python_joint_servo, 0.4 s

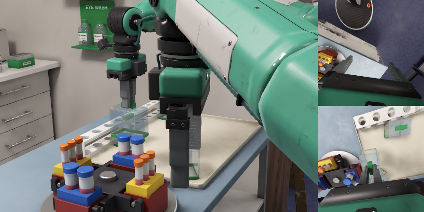R joints 109 41 -108 98 -77 83 74, 608 -217 1042, 0 -1 -100, -36 -93 1, 13. L joints 106 75 -81 133 -69 105 -118, 378 328 1133, 0 0 -100, 0 100 0, 110. Torso joints 641. Base. Camera 306 843 1354, 20 -94 -28, -98 -20 -2
right.servo_j([1.898, 0.720, -1.891, 1.708, -1.350, 1.442, 1.300])
right.gripper.move(0.013)
left.servo_j([1.857, 1.303, -1.407, 2.323, -1.207, 1.834, -2.067])
left.gripper.move(0.110)
torso.move(0.641)
base.move(0.000, 0.000, 0.000)

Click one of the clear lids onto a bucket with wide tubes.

right.servo_j([1.971, 0.566, -1.824, 1.619, -1.244, 1.529, 1.358])
right.gripper.move(0.000)
left.servo_j([1.857, 1.303, -1.407, 2.322, -1.207, 1.834, -2.068])
